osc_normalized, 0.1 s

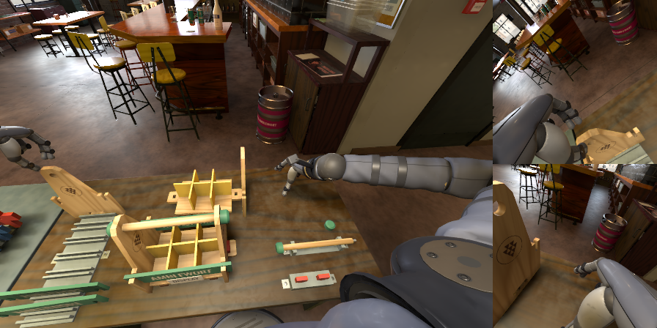R 479 -309 133, 12 37 -92, 95 -31 0, 96, tips 15 -12 123, 24 105 125, 7 106 126, -10 41 66, -21 39 59. L 666 366 304, 0 1 -100, -96 28 0, 30, tips 15 -25 124, 24 -69 125, 6 -69 126, -10 -40 66, -22 -39 59. Base. Camera 125 -30 658, 65 -26 -72, -37 -93 0

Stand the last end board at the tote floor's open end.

[0.000, 0.000, 0.000, 0.000, 0.000, 0.000, -1.00, 0.000, 0.000, 0.000, 0.000, 0.000, 0.000, 0.000, 0.000, 0.000, 0.000, 0.000, 0.000, 0.000, 0.000, 0.000, -0.002, 0.001, -0.025, 0.000, 0.000, 0.000, 0.39, 0.000, 0.000, 0.000, 0.000, 0.000, 0.000, 0.000, 0.000, 0.000, 0.000, 0.000, 0.000, 0.000, 0.000, 0.000, 0.000, 0.000, 0.000]
